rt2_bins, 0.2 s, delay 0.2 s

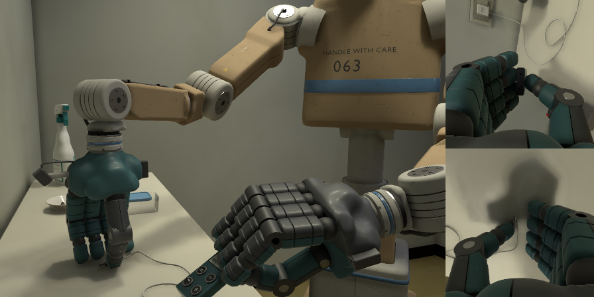R 653 -377 27, 0 1 -100, -50 -87 -1, 21, tips 0 -24 180, 43 23 184, 14 23 184, -14 23 184, -43 23 184. L 730 -93 95, 48 -83 -28, -36 10 -93, 8, tips 0 21 180, 43 -13 184, 14 -13 184, -14 -13 184, -43 -13 184. Camera 1162 86 302, -90 -42 -14, -42 91 0

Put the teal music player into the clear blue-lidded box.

0 130 134 142 134 125 123 149 128 132 128 128 131 128 128 131 128 128 131 128 128 131 128 126 124 129 132 119 123 255 128 128 128 128 128 128 128 128 128 128 128 128 128 128 128
